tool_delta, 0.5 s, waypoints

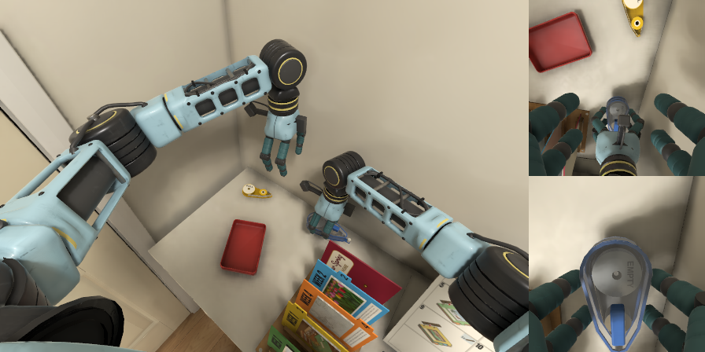R 168 613 354, 0 100 -2, 58 2 81, 53, tips 19 -35 131, 19 34 132, -19 29 131, -19 -28 131. L 47 420 422, 7 100 -4, 50 0 87, 64, tips 19 40 131, 19 -40 131, -19 -40 131, -19 40 131. Base. Camera 676, 0 76 66, 100 0 0

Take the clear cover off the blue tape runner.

R549496497500500392485t500525494i500464488m500465486r500535485 L500499500500500500501t500500500i500500501m500500501r500500501 B500500500
